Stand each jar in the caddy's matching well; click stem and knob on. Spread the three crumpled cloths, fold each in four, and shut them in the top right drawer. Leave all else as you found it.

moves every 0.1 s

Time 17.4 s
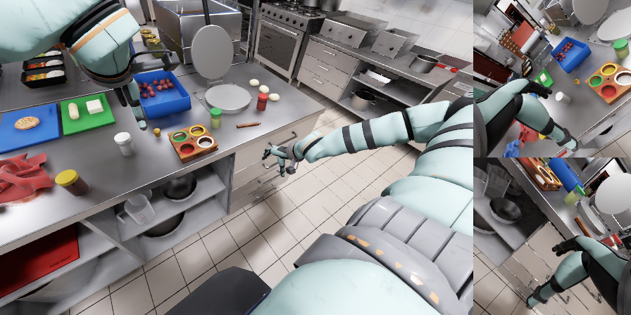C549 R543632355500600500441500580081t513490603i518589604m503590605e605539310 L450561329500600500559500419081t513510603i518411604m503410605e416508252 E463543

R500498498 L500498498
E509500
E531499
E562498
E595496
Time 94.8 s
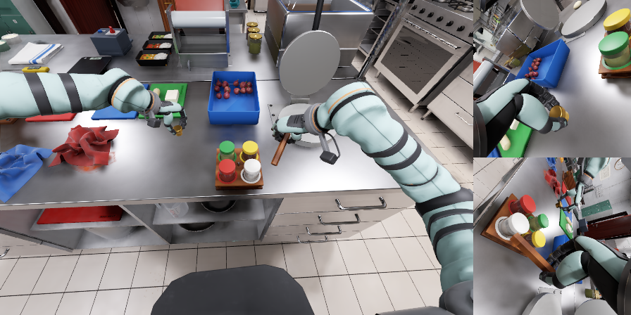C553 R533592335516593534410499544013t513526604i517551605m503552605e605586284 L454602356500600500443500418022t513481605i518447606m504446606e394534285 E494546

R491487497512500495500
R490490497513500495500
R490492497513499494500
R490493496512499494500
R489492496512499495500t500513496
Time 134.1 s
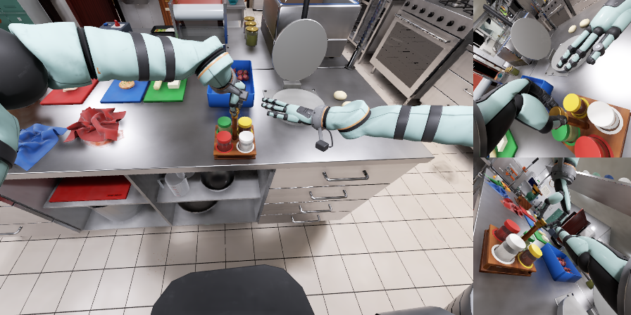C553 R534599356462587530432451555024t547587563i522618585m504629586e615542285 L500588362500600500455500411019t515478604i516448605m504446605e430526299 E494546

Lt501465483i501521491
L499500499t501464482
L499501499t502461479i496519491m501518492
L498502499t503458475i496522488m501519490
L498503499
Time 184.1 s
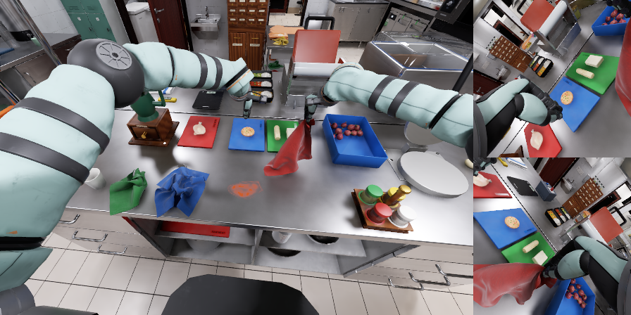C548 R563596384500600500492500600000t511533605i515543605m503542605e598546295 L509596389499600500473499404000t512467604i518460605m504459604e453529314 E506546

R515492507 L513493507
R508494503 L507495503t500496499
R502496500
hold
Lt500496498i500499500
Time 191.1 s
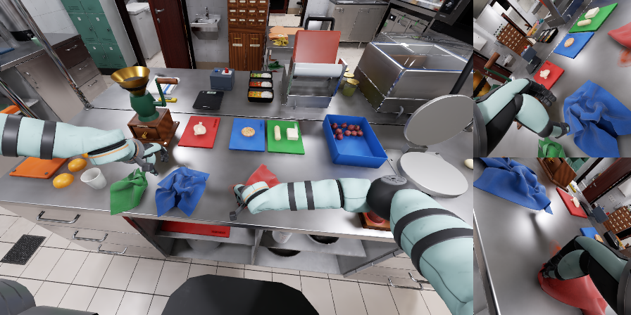C547 R502654333500600500462500593000t510534605i515542605m503543605e579583296 L438613343500600500478500402044t513489604i518432606m504433606e383527284 E506546

hold
hold
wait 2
Rt504518493i502490496m501498498
Rt503502498i503503500m500509500
Rt502484500i502521501m500520501
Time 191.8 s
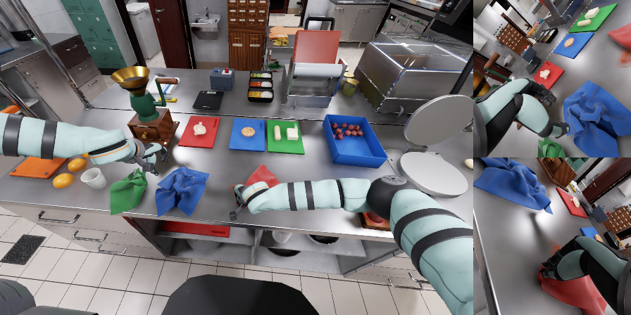C547 R502654333500600500462500593000t511533605i517544606m503547604e579583296 L438613343500600500478500402044t513489604i518432606m504433606e383527284 E506546

Rt502478499i501525500m500523501
Rt501478499i500525498m500520500
Rt500488499i500515497m501514499
Ri500504500m500504500
Ri500499501m500499500
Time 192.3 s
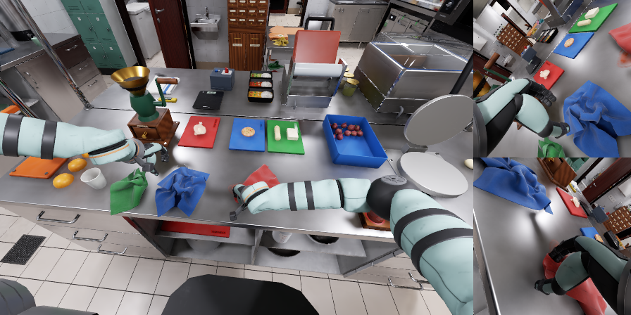C547 R502654333500600500462500593047t513511604i517571604m504571605e579583296 L438613343500600500478500402044t513489604i518432606m504433606e383527284 E506546

Ri500497501
Rm500498500
hold
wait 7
R501494499
R501488499
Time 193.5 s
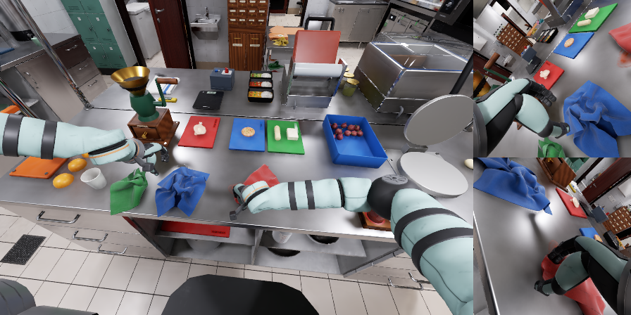C547 R502653333500600500462500593045t512511604i517568605m503568605e579583296 L438613343500600500478500402044t513489604i518432606m504433606e383527284 E506546

R501480499
R503472500e506482506
R508466500500501500500e511477506
R515464500e517476503
R525470501500502500500e524478498
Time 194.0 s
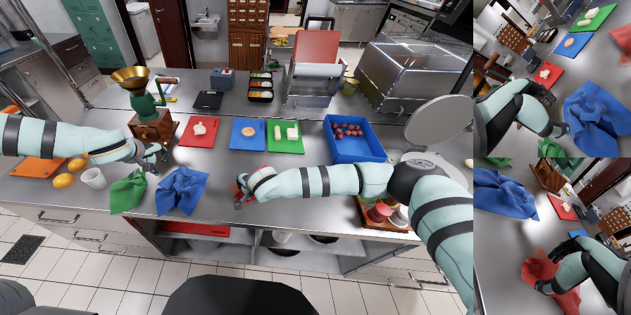C547 R506639334500600500463500593045t512511604i517568605m503568605e585573298 L438613343500600500478500402044t513489604i518432606m504433606e383527284 E506546

R533478503500502500500e528480494
R538484503500503500500
R539486503500503500500
R539487503499503500500
R539488503499503500500
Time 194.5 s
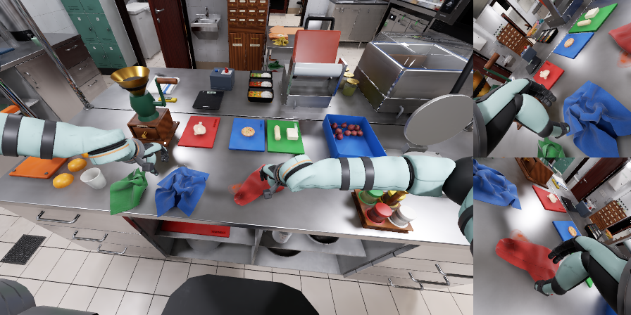C547 R525630336500600500468500595045t512511604i517568605m503568605e601564292 L438613343500600500478500402044t513489604i518432606m504433606e383527284 E506546

R540488503500502500500
R540487503500502500500
R539487503500503500500e522482482
R539488503500503500500e521481481
R539488503500503500500
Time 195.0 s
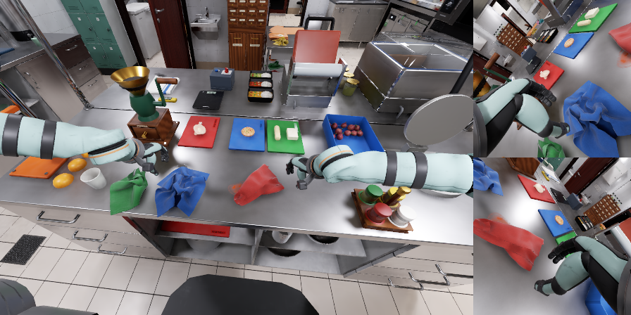C547 R547624338499600500473500596045t512511604i517568605m503568605e615555281 L438613343500600500478500402044t513489604i518432606m504433606e383527284 E506546

R539487503500503500500
R539487503500503500500
R538487503500503500500
R535488503500503499500
R530490503500502499500
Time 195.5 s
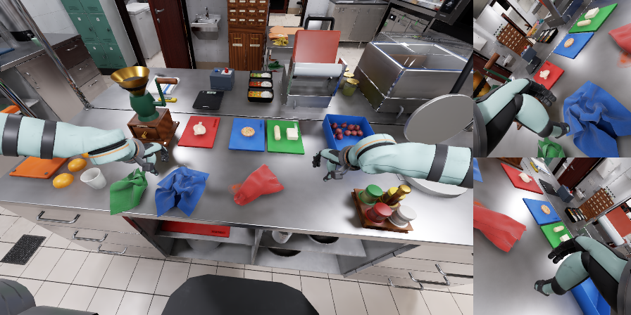C547 R569617341500600500478500598045t512511604i517568605m503568605e624547270 L438613343500600500478500402044t513489604i518432606m504433606e383527284 E506546

R520493501500501500500
R512495500500501500500
R506497500
hold
hold
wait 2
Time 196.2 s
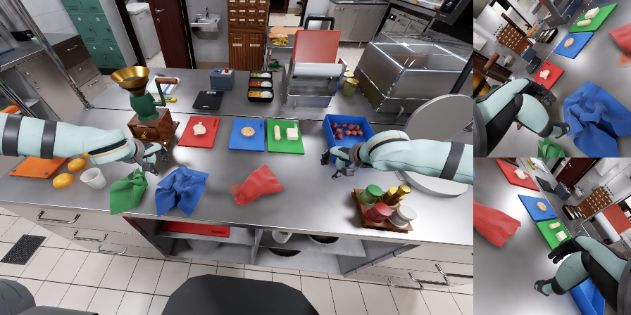C547 R574615341500600500479500598045t512511604i517568605m503568605e625545267 L438613343500600500478500402044t513489604i518432606m504433606e383527284 E506546

hold
R499499499
hold
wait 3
L503499497498498497500
L508500494495494492500
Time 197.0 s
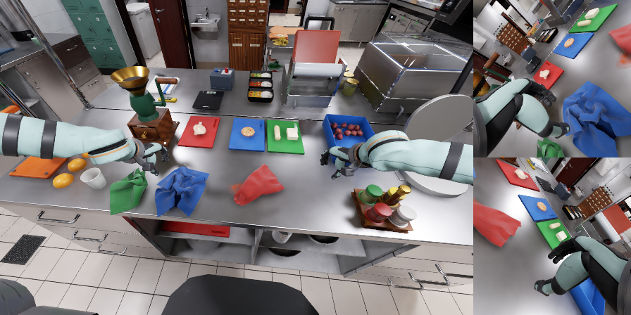C547 R574616341500600500479500598045t512511604i517568605m503568605e625545267 L438613343501600500478500402044t513489604i518432606m504433606e383527284 E506546

L513500491492490487500e504499504
L519500489489486482500e504499505
L525499487485481478500e504501506
L529497486480476474500e505502507
L533494486476471470500e505501507
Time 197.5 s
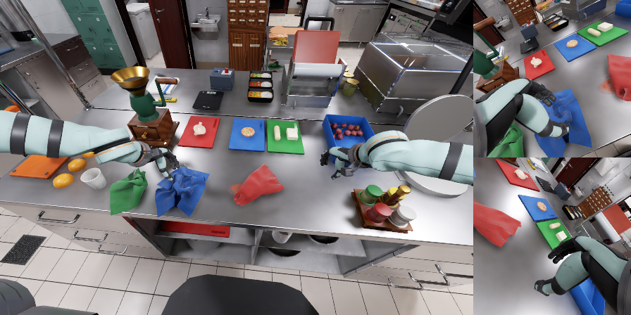C547 R574616341500600500479500598045t512511604i517568605m503568605e625546267 L450613337534592483502481402044t513489604i518432606m504433606e384527287 E506546

L536489487473466467500e506500507
L538485490469462465500e506500508
L537482495465458463500e507501509
L534479501460453462500e507501509
R499499498 L530479506455450462500e507503509
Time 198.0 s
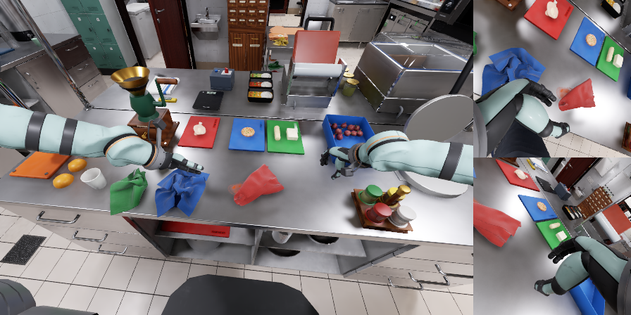C547 R574616341500600500479500598045t512511604i517568605m503568605e625546267 L473603334595531498527415455044t513489604i518432606m504433606e388527291 E506546

L525479512452448462500e509502510
L519483516449447463500
L512488518447446463500
L505494519446446463500
L500500518446446464500
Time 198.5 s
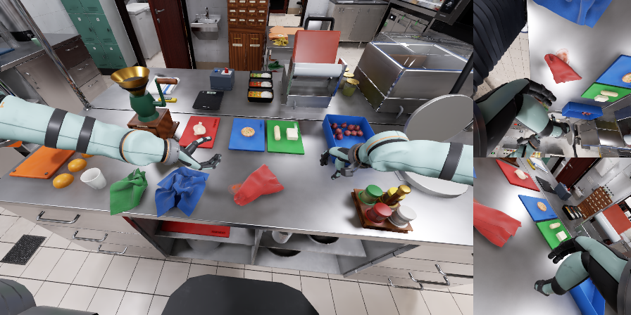C547 R573616341500600500479500598045t512511604i517568605m503568605e625545267 L481595346563507577455422544044t513489604i518432606m504433606e392528296 E506546

L495507514447445465500e509503509
L492512510449446466500e510502509
L491515506452447467500e508502508
L490516501456448470500e509503508
L489517497460450473500e508502507
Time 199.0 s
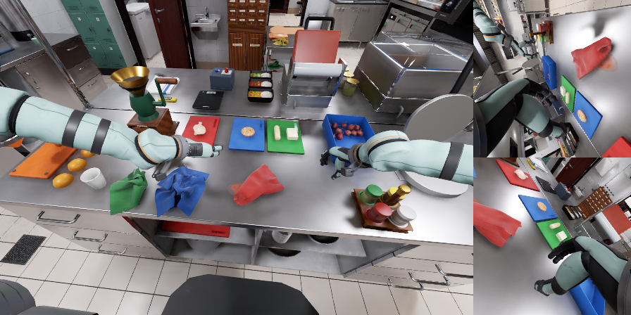C547 R573616341500600500479500598045t512511604i517568605m503568605e625545267 L475604351499569573400503496044t513489604i518432606m504433606e397529300 E506546

L490518493465453476500e508502507
L491516491469456479500e507501506
L491514489473460483500e506501505
L492512489478464487500e506501505
L493510489482469490500e507501505
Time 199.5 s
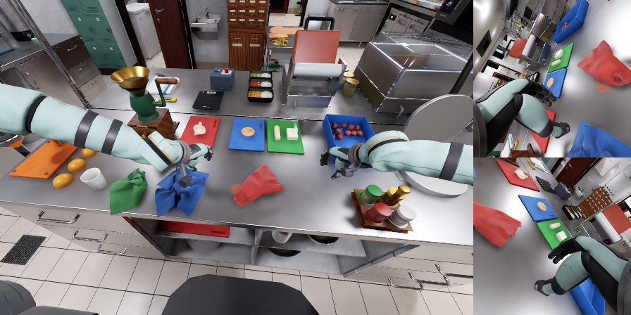C547 R573616341500600500479500598045t512511604i517568605m503568605e625545267 L470614345493598519440511421044t513489604i518432606m504433606e400530303 E506546

L494508490486475492500e507499504
L496506492490481494500e504500503
L497503494493487497500
L498500496496493499500
hold
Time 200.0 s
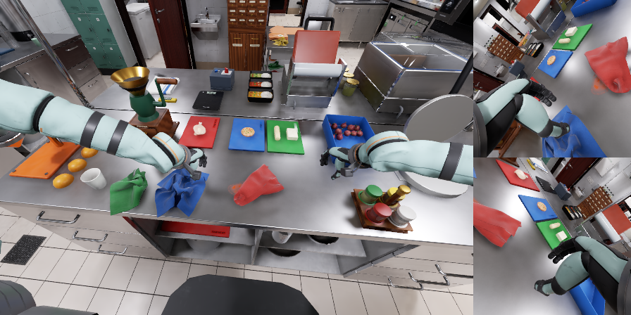C547 R573616341500600500479500598045t512511604i517568605m503568605e625545267 L468618342500600500469500405044t513489604i518432606m504433606e402530304 E506546

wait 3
L499499499
hold
L499499499
hold
hold
R498500501500498500500t500504500i500496500m500496500 L501500499500499499500t500496500i500504499m500505499
R495501502500496500500t500505500i500495500m500495500 L504502499500498499500t500495500i500505499
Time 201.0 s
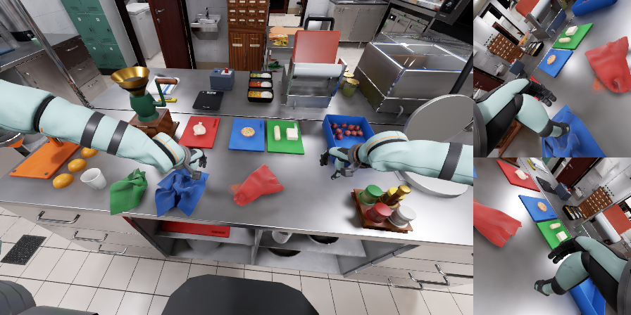C547 R573616341500600500479500598045t512511604i517568605m503568605e625546267 L468618341500600500469500405044t513489604i518432606m504433606e402531304 E506546

R491504505500493500500t500501500i500498500m500498500 L509504499500496500500t500499500i500501500m500501500
R487506508500490500500t500505500i500497500m500499500 L514507498500495500500t500494500i500503500m500501500
R483508511501488500500t500501500i500499500m500499500 L518509497501494500500t500499500i500501500
R481510512501486500500t500503500i500497500 L519509497501493500500t500497500i500502500
R481511512500485500500t501509498i500493499m500496499 L519510498500492500500t501491498i500506499m500504499
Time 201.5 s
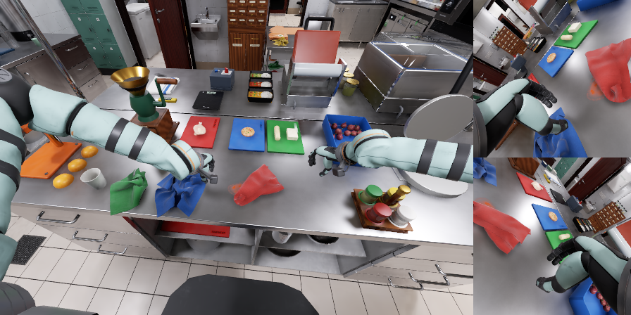C547 R567620346500600500462500593035t513516604i517563605m503564605e621549274 L475622341500600500478500402035t513484604i517437605m504437605e411536310 E506546

R481510512500485500500t500501500i501500500m500499500 L520510498500492500500t500500501i500501500m500501500
R480509512501485500500t500498500i500502500e484506520 L520510497500492500500t500502500i500499500
R480510512501485500500 L520510496500492500500e528510510
R481510512500485500500 L520510497501492499500t500502500e527510508
R481510512500485500500 L520510498501493499500e528511507
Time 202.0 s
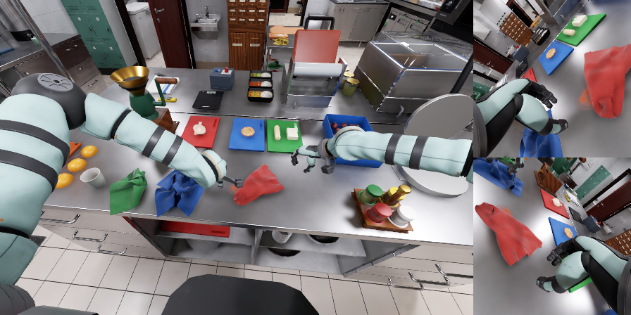C548 R556626353500600500437500578033t513517604i517562605m503562605e612553284 L486628340500600500494500400033t513483604i518438605m504438605e425541316 E506546

R481510512501485500500 L520511497500493500500e527512506
R481512511501485499500 L519513497500492500500
R480507513501485499500 L519509499501493500500
R480511512500485500500 L517513497500494500500
R480513512501486500500 L513516497500495499500
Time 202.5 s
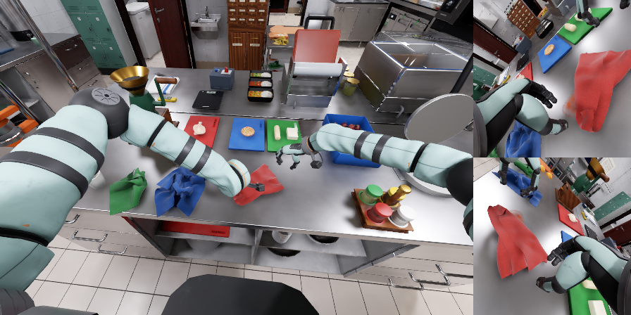C548 R546633360500600499418500557034t513516604i517562605m503562605e601565292 L497635339500600500507500400034t513484604i518438605m504438605e439548318 E506546

R480517511501487500500 L510519498501496499500
R482522509501491500500 L507520498
R486526507501496500500 L505520499
R489525505 L504519499500500500500
R491522503 L503516499
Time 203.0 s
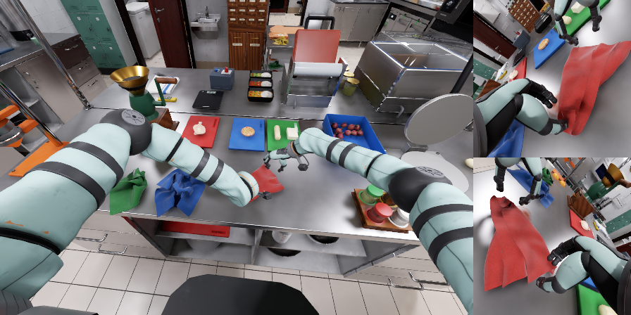C548 R536646366499600500409500542034t513516604i517562605m503562605e586577296 L503648339500600500513500401034t513484604i518438605m504438605e446559317 E506546

R494515501 L502511499
R496508500 L500506498
R498502500 L500502498
hold
R499498498500499500500
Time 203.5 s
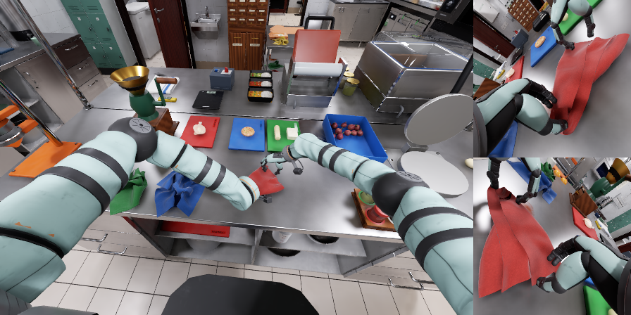C548 R535652367500600500410500543034t513516604i517562605m503562605e581581296 L503651339500600500512500401034t513484604i518438605m504438605e447562317 E506546

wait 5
R500497499
hold
hold
hold
R499499498
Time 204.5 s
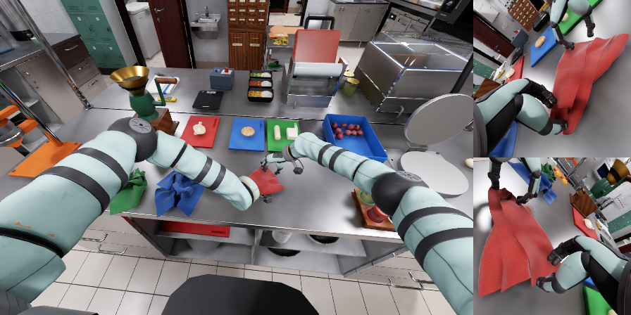C548 R535651367500600500409500542034t513516604i517562605m503562605e581581296 L503651339501600500512500401034t513484604i518438605m504438605e447562317 E506546

R499501498500501499500
R499502498
R499502498
R500502498
R500502498
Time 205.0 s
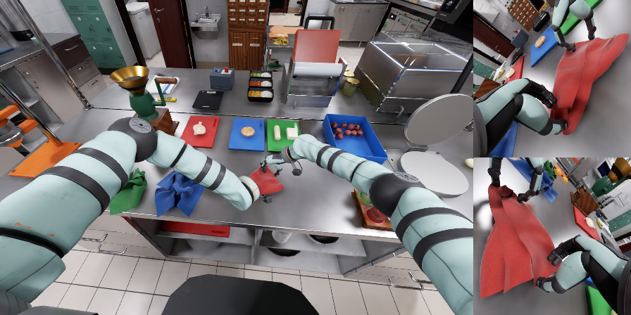C548 R535653367500600500410500543034t513516604i517562605m503562605e580582296 L503651339501600500512500401034t513484604i518438605m504438605e447562317 E506546

R500502498
R500501499
R499501499
R499502498
R499502498
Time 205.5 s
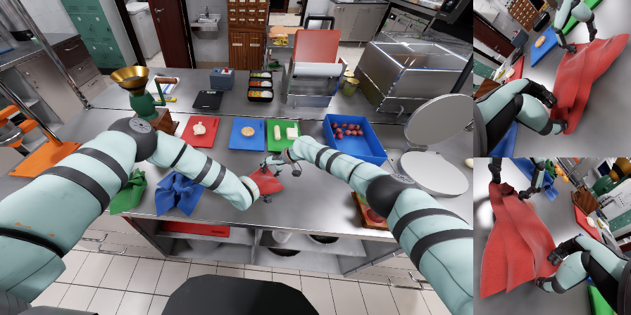C548 R535655367500600500410500543034t513516604i517562605m503562605e578583296 L503651339501600500512500401034t513484604i518438605m504438605e447562317 E506546

R500503498
R500498498m500501501
hold
Ri501501501m500501501
hold
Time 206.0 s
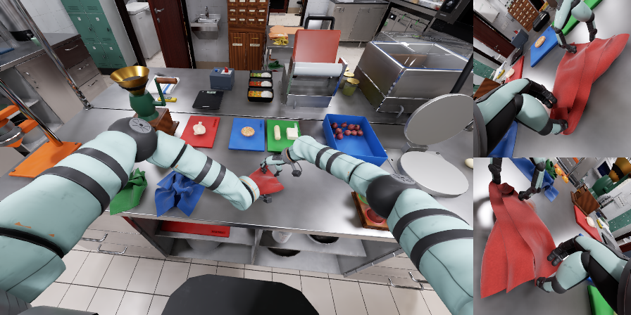C548 R535655367500600500410500543034t513516604i518562605m503562605e579583296 L503651339501600500512500401034t513484604i518438605m504438605e447562317 E506546

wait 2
Rm500501500
hold
R499500498i500500499
Rm500501500
R500501498
hold
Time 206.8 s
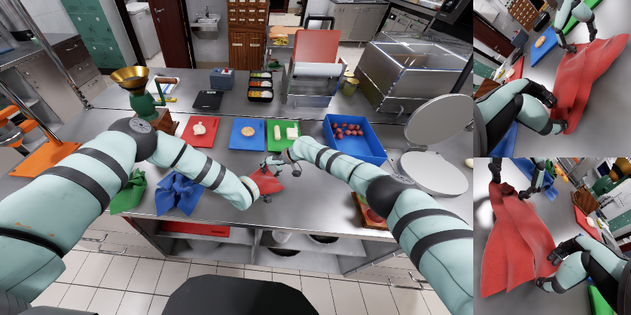C547 R535655367500600500410500543034t513516604i518563605m504562605e578583296 L503651339501600500512500401034t513484604i518438605m504438605e447562317 E506546

Rm500502501
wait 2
Rt500503501i500497501m500498501
Rt500504501i500496501m500496501
Rt500504500m500496500
Rt500506500i500494500m500495500
R500501498t500506500i500493500m500495500
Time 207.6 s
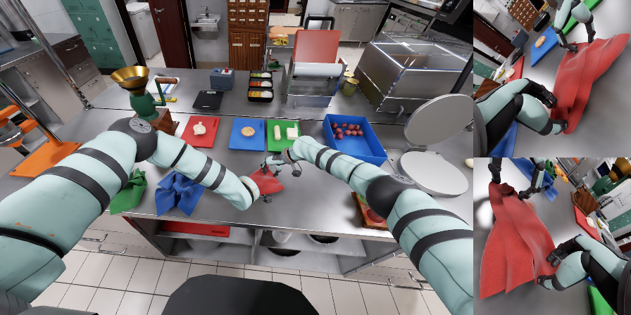C547 R535655367500600500410500543027t513520605i518560606m504559605e579583296 L503651339501600500512500401034t513484604i518438605m504438605e447562317 E506546

Ri500493500m500495500
Rt500505500i500493500m500495500
Rt500505499i500493499m500495500
Rt500506499i500493499m500496500
Rt500505500i500494500m500495500
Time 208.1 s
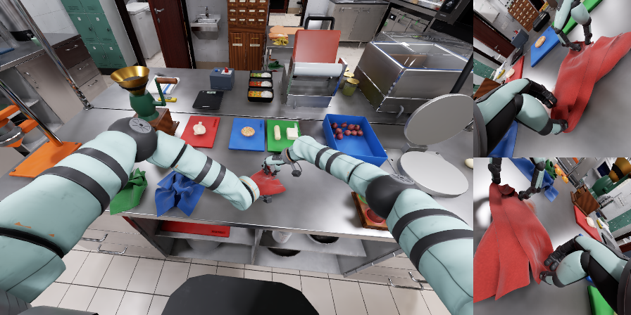C547 R535655367500600500410500543010t513528604i518549605m504550605e578583296 L503651339501600500512500401034t513484604i518438605m504438605e447562317 E506546

Ri500495500m500496500
Rt500504500i500495500m500496500
Rt500506500i500494499m500495500
Rt500507500i500494499m500495500
Rt500507499i500494498m500495500
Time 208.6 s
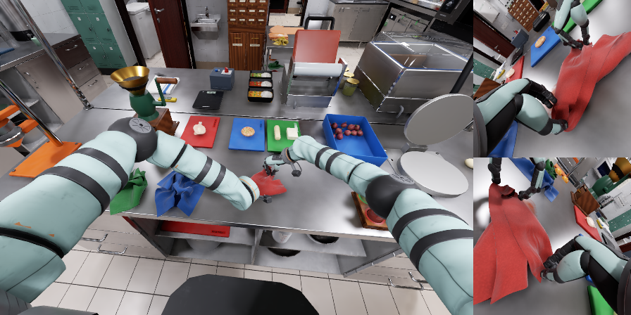C547 R535655367500600500410500543002t513530605i518543606m504546605e578583296 L503651339501600500512500401034t513484604i518438605m504438605e447562317 E506546

Rt500505498i500498499m500499499
R500501498t501510497i499495499m500497499
R500500498t501515495i499493497m500496498
Rt501515495i499492497m500495498
R500501498
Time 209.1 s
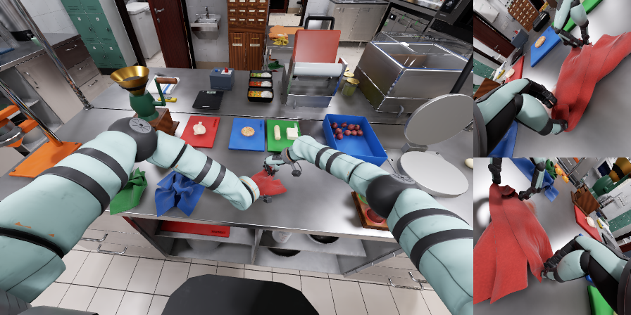C547 R534655367500600500410500543000t513531606i518541605m503544605e579583296 L503651339501600500512500401034t513484604i518438605m504438605e447562317 E506546

Rt501515495
R500500498
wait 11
R500501498
hold
R500500498
hold
hold
hold
hold
hold
hold
Lt500496500i500503500m500503500
Lt500495500i500504500m500504500
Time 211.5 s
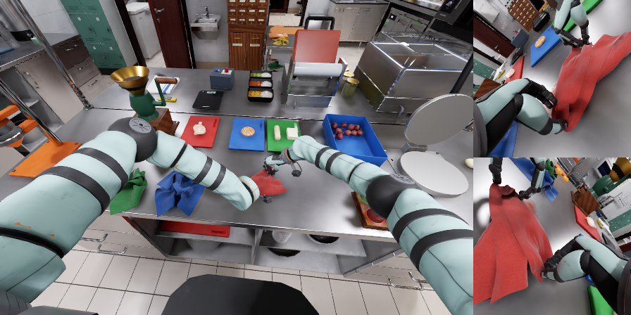C547 R535655367500600500410500543000t512531606i518541605m503544605e579583296 L503651339501600500512500401031t513482604i517439605m504439605e447562317 E506546

Lt500495500m500504500
Lt500496500i500504500m500504500
Lt500496500i500504500m500504500
Lt500496500m500504500
Lt500496500i500504500m500504500
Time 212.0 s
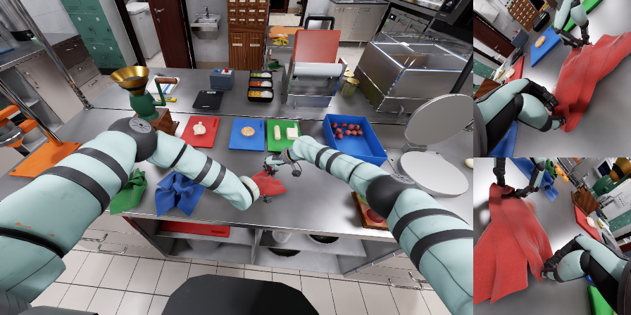C547 R535655367500600500410500543000t512531606i518541605m503544605e579583296 L503651339501600500512500401018t513476604i517445605m504445605e447562317 E506546

Lt500496500i500504500m500504500
Lt500496500i500504500m500504500
Lt500496500i500504500m500505500
Lt500496500i500504500m500505500
Lt500496500i500504500m500505500
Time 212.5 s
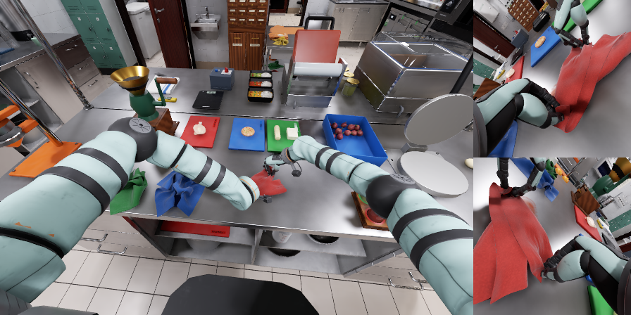C547 R535655367500600500410500543000t512531606i518541605m503544605e579583296 L503651339501600500512500401006t513470605i517451605m504452605e447562317 E506546

Lt499495500i500504500m500505500
Lt499495500i500504500m500505500
Lt500495500i500505500m500505500
Lt500494500i500505500m500505500
Lt500493499i500506499m500506499
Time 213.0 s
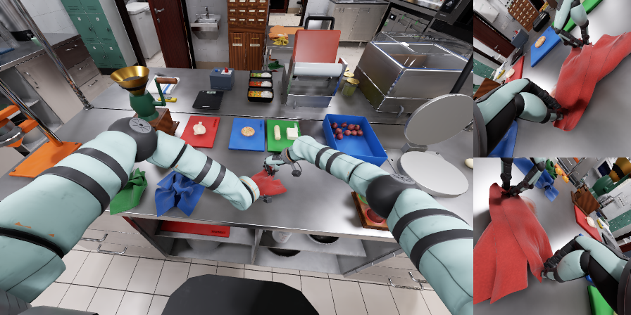C547 R535655367500600500410500543000t512531606i518541605m503544605e579583296 L503651339501600500512500401000t513468606i518454606m503457607e447562317 E506546

Lt500496499i500507498
Lt500493498i500504499m500503498
Lt501486495i499507497m501505497
Lt502479493i499510496m501507496
Lt502477492i499512495m501508496
Lt502478492
